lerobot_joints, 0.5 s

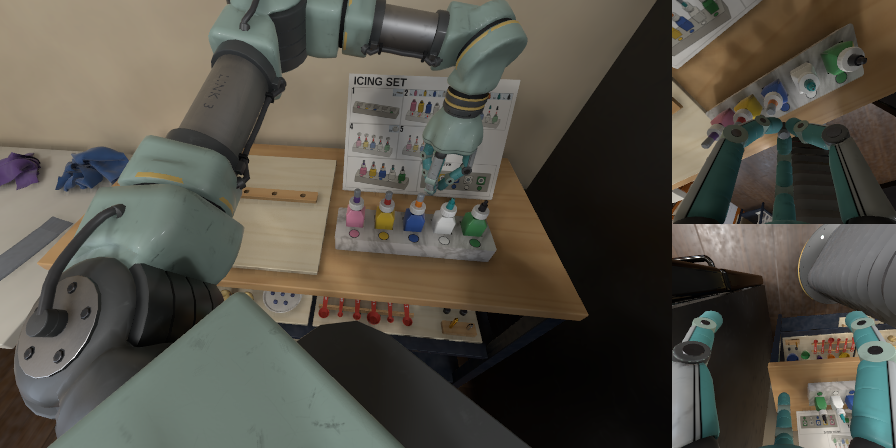R joints 156 48 -137 130 -80 88 123, 335 -254 1122, 0 0 -100, 0 100 0, 142, tips 0 -82 147, 71 41 147, -71 41 147. L joints 113 32 -110 92 -101 100 -30, 526 175 1045, -1 0 -100, 57 -82 -1, 8, tips 0 11 146, 10 -5 146, -12 -7 146. Torso joints 367. Base. Head 41 49. Camera 85 51 1399, 50 43 -75, 65 -76 0
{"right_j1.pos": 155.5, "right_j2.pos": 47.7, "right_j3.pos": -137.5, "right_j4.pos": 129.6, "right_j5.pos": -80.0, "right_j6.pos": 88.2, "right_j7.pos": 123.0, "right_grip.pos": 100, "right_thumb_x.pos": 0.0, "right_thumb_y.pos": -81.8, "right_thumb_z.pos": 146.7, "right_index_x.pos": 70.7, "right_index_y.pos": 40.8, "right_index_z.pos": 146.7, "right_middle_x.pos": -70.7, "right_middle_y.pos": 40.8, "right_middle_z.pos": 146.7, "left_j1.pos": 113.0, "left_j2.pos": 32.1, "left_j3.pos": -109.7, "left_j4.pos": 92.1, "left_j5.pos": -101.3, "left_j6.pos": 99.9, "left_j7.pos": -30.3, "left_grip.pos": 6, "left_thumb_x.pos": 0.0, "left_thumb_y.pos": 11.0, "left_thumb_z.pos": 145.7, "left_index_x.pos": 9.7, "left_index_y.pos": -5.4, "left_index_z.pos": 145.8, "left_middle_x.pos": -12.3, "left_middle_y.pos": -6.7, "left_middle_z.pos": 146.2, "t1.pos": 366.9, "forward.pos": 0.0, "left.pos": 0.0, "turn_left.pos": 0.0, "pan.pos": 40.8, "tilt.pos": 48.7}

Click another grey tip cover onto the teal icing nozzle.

{"right_j1.pos": 155.6, "right_j2.pos": 47.7, "right_j3.pos": -137.4, "right_j4.pos": 129.8, "right_j5.pos": -79.9, "right_j6.pos": 88.2, "right_j7.pos": 123.1, "right_grip.pos": 100, "right_thumb_x.pos": 0.0, "right_thumb_y.pos": -81.8, "right_thumb_z.pos": 146.7, "right_index_x.pos": 70.7, "right_index_y.pos": 40.8, "right_index_z.pos": 146.8, "right_middle_x.pos": -70.7, "right_middle_y.pos": 40.8, "right_middle_z.pos": 146.8, "left_j1.pos": 108.9, "left_j2.pos": 24.1, "left_j3.pos": -109.4, "left_j4.pos": 80.7, "left_j5.pos": -101.2, "left_j6.pos": 98.3, "left_j7.pos": -32.8, "left_grip.pos": 0, "left_thumb_x.pos": 0.0, "left_thumb_y.pos": -1.1, "left_thumb_z.pos": 139.4, "left_index_x.pos": -7.0, "left_index_y.pos": 1.1, "left_index_z.pos": 135.8, "left_middle_x.pos": 5.0, "left_middle_y.pos": 3.8, "left_middle_z.pos": 135.3, "t1.pos": 366.9, "forward.pos": -0.1, "left.pos": -0.1, "turn_left.pos": 0.0, "pan.pos": 40.7, "tilt.pos": 48.7}
